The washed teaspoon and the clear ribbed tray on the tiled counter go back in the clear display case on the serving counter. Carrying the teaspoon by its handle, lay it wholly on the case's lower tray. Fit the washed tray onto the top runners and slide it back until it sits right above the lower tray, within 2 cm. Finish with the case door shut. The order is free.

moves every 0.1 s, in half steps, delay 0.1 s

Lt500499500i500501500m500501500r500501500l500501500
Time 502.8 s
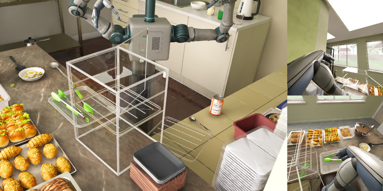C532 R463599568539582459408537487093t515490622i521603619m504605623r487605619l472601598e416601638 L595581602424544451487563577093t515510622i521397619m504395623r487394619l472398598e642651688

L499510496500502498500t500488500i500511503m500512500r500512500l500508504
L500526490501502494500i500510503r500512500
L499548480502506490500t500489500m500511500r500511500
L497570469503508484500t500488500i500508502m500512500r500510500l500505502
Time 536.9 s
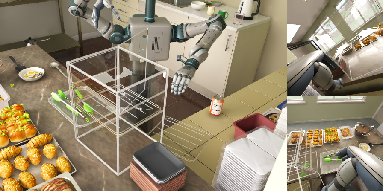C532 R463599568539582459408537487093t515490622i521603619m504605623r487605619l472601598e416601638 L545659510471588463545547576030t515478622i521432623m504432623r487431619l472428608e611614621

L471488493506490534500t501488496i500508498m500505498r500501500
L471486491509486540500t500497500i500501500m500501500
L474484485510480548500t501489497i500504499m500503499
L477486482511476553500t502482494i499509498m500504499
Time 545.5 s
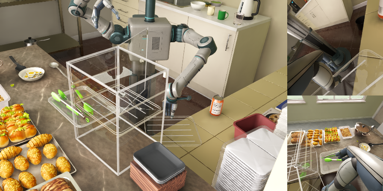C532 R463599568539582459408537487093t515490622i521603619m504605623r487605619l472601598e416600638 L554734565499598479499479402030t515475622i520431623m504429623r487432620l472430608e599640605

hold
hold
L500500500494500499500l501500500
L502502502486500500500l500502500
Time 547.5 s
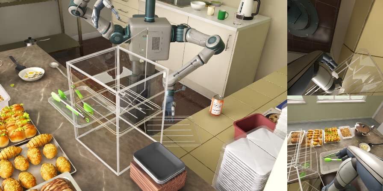C532 R463599568539582459408537487093t515490622i521603619m504605623r487605619l472601598e416601638 L556735562503521402501402479034t515477621i521428623m504428623r487427620l473426608e612641612

L500508476472500499500
L499506480476500500500
L500504486484500499500
hold
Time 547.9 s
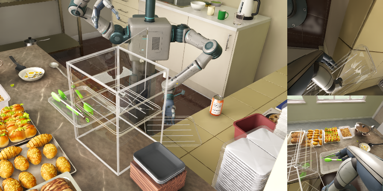C532 R463599568539582459408537487093t515490622i521603619m504605623r487605619l472601598e416601638 L556736556503501400500400499034t515477621i521428623m504428623r487427620l473426608e608648610

hold
hold
Lt501487501i500508500m500508502r500508501l499503500
Lt503474497i500515497m500508501
Lt503476496i500518496m500508501r500509500l500504500
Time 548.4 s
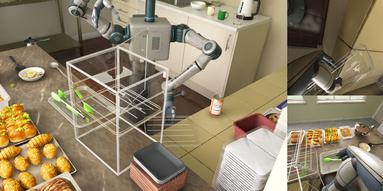C532 R464599568539582459408537487093t515490622i521603619m504605623r487605619l472601598e416601638 L556736556503500400500400500030t515475622i521430623m504430623r487429620l472427608e608648610

Li499517495m500511498r500509499
Lt502491497i499514495m500511498
Lt502487494i499516493
Lt503481491m501507498
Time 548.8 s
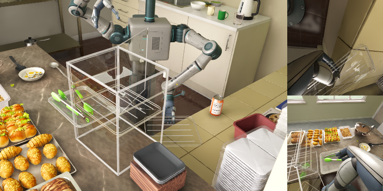C532 R464599568539582459408537487093t515490622i521603619m504605623r487605619l472601598e416601638 L556736556503500400500400500000t517457621i521444621m504443623r487442620l472431608e608648610

Lt503476486m501509496
Lt504473483m501512494
Lt504470481m501515493r501500500
Lt505467478m501516492
hold
L500498500498500500500
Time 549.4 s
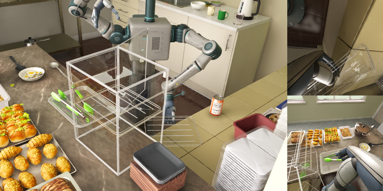C532 R463599568539582459408537487093t515490622i521603619m504605623r487605619l472601598e416601638 L556736556503500400500400500000t518456620i521444621m506443623r488441620l472431608e608648610

L500490500494500501500
L500476500488500500500t498492496m497506497r499501499
L500466500482500501500t498489494m497510495r499502499
L500460500478500500500t498486492m498512493
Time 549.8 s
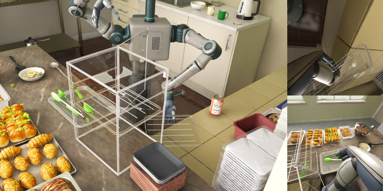C532 R464599568539582459408537487093t515490622i521603619m504605623r487605619l472601598e416601638 L556733556503494400499400506000t517457621i521444620m506443623r487442619l472431608e608647609

L500464500480498499500t499480490m500514492
L500472500484500499500t501474487m501515491r500499500
L500486500492500501500t502471484m501515492
hold
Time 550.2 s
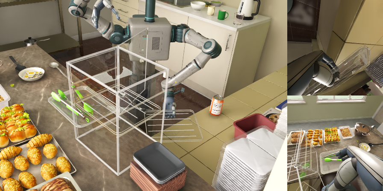C532 R463599568539582459408537487093t515490622i521603619m504605623r487605619l472601598e416601638 L556726556503483402499402517000t516458621i521446620m503445622r487443619l472431608e607645609

L500498500
hold
L500496500496502501500
L510488504496506501500
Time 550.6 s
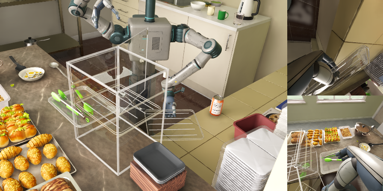C532 R464599568539582459408537487093t515490622i521603619m504605623r487605619l472601598e416601638 L556725556503482402500402518000t516457621i521445620m505444623r487442619l472431608e607645609

L521476506494512499500
L531456507490520500500
L535438506487526502500
L529418499487530504500e565434568
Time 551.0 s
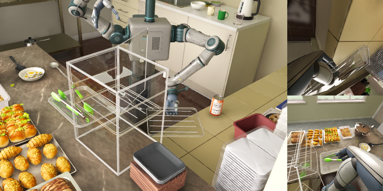C532 R463599568539582459408537487093t515490622i521603619m504605623r487605619l472601598e416601638 L560718557492477403502403523000t516457621i521445620m506444623r487442619l472431608e618637617

L516406489489530504500e558428575
L503398480491528505500
L498400475493526505500
L495400471497526504500
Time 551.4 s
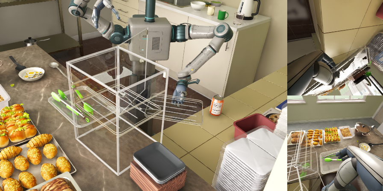C532 R464599568539582459408537487093t515490622i521603619m504605623r487605619l472601598e416601638 L563700555474471408510404527000t516457621i521445620m506444623r487442619l472431608e627626630

L493400468500526502500
L491400468502526502500
L491400468504526501500
L491396468504526499500
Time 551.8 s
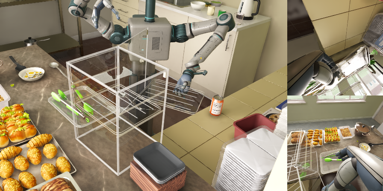C532 R464599568539582459408537487093t515490622i521603619m504605623r487605619l472601598e416601638 L561676548455472415518404523000t516457621i521445620m506444623r487442619l472431608e632615648

L489400470505526497500
L489402472505524495500
L489400472505522495500
L484400477505520493500e490486496
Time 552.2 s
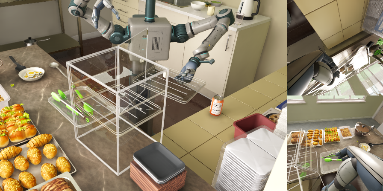C532 R464599568539582459408537487093t515490622i521603619m504605623r487605619l472601598e416601638 L558657542441477423518403515000t516457621i521445620m506444623r487442619l472431608e632612652

L481400480506518491500
L478402488504514490500
L475410494504508490500
L478432498501502492500
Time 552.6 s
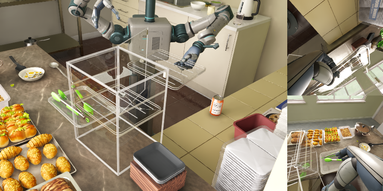C532 R464599568539582459408537487093t515490622i521603619m504605623r487605619l472601598e416600638 L554635538430485430513401508000t516457621i521445620m506444623r487442619l472431608e628606651

L484452501499500496500
L493478503
hold
hold
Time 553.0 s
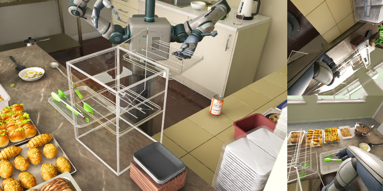C532 R463599568539582459408537487093t515490622i521603619m504605623r487605619l472601598e416600638 L550624538429489431508401507000t516457621i521445620m506444623r487442619l472431608e623599651

L500500500500500502500
L496500497
L488500490500502502500
L481502480
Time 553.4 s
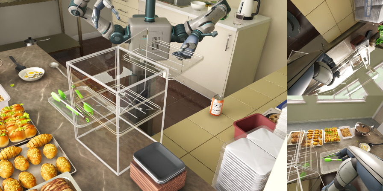C532 R464599568539582459408537487093t515490622i521603619m504605623r487605619l472601598e416600638 L551625538429489431508401507000t516457621i521445620m506444623r487442619l472431608e623599651

L476504474500504502500
L473504469e485506461
L471504469500502502500e481506460
L469506468500502502500e478504462
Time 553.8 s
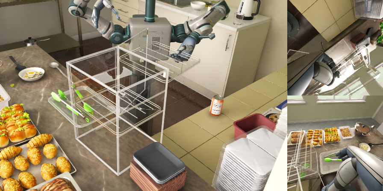C532 R464599568539582459408537487093t515490622i521603619m504605623r487605619l472601598e416600638 L545626532427489433509401506000t516457621i521445620m506444623r487442619l472431608e619600644

L465508468500502502500e475506459
L463510465498502502500e473506457
L460514461e469508454
L459514458497500504500e467510454
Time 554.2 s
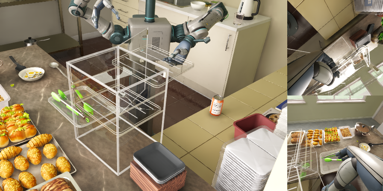C532 R464599568539582459408537487093t515490622i521603619m504605623r487605619l472601598e416600638 L537628523426489434509401506000t516457621i521445620m506444623r487442619l472431608e612601633

L455518458e464514453
L455516456497500504500e462518453
L453516453497500506500e462522453
L451516453495500505500e460526452
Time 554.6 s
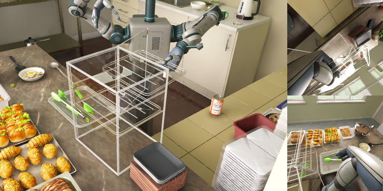C532 R463599568539582459408537487093t515490622i521603619m504605623r487605619l472601598e416601638 L528632515426487434510401507000t516457621i521445620m506444623r487442619l472431608e605603625

L451518455495498505500e457530454
L453514455495498505500
L455512456495500505500
L457510458495500505500
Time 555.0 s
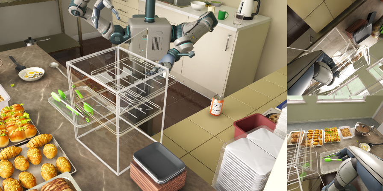C532 R463599568539582459408537487093t515490622i521603619m504605623r487605619l472601598e416601638 L517635504426483435513401510000t516457621i521445620m506444623r487442619l472431608e595609615

L462508463495500505500
L467506468
L472504473
L476500477
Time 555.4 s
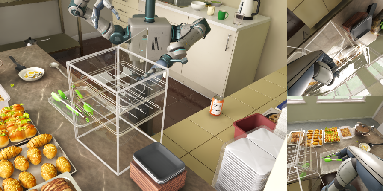C532 R463599568539582459408537487093t515490622i521603619m504605623r487605619l472601598e416601638 L508638496426480435516402512000t516457621i521445620m506444623r487442619l472431608e585616608

L481500482
L484498485
L492498490
L496498497497498504500
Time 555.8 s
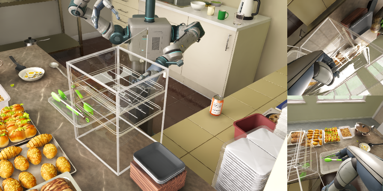C532 R463599568539582459408537487093t515490622i521603619m504605623r487605619l472601598e416601638 L503638491426480435516402512000t516457621i521445620m506444623r487442619l472431608e577621605

hold
L502498500500500502500
hold
hold
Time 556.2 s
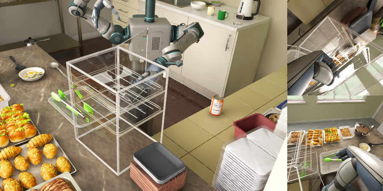C532 R464599568539582459408537487093t515490622i521603619m504605623r487605619l472601598e416601638 L503638491427479435516402513000t516457621i521445620m506444623r487442619l472431608e577621605

R502500500498494500500t500505500i500496501m500495500r500495500l500497502 L498500502500500500500t501479489i499511496m499502500
R504500501496488501500 L500498502t500492497i500504499m500501500
R506500503492480501500t500504500i500497501m500495500r500496500l500497502 Lt500501500i500499500m500500499r500499500l500499500
R508500503490470500500t500504500m500495500r500496500l500497502 Lt500504500i500498500m501499499r500497500l500496500
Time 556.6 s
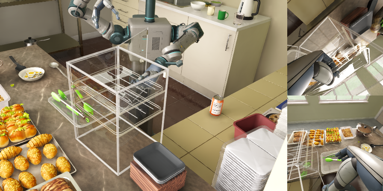C532 R464599568541582459409536481090t515495622i521600620m504601623r488601620l472599600e414603637 L503638491427480435516402513000t516457621i521443621m505442624r487441619l472431608e577620605

R510500502488464500500t500504500m500495500r500496500l500496502 Lt500505500i500496500m501497499r500495500l500494500
R510500500486462500500t500504500i500497501m500495500r500496500l500496502 Lt499519500i500482502m500490499r500488500l500490499
R510500500486460500500t500505500i500496501m500495500r500496500l500496502e478544486 Lt499516501i500477502m499487499l500495499
R512502502486460502500i500496501m500495500r500496500l501496502e478546486 L502502502m498488499r500493500l500501500
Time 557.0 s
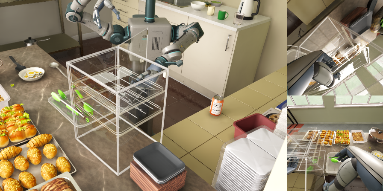C532 R467599568552578464418533453082t515499622i521598621m504595623r488596620l472594602e409612635 L503637491427479435516402513022t516470621i521430622m506434623r487432619l472422607e577620605

R510504500486462502500t500504500i500497501m500495500r500496500l501496502 L512502512i500497500m499495500
R510504500488462500500t500504500m500495500r500496500l500496502 L526500525i500507500m499500501
R512504502488460500500i500497501m500495500r500496500l500496501 L545498542t500501500i500509500
R512506502486460500500t500503500i500496501m500495500r500496500l500496501 L561500555
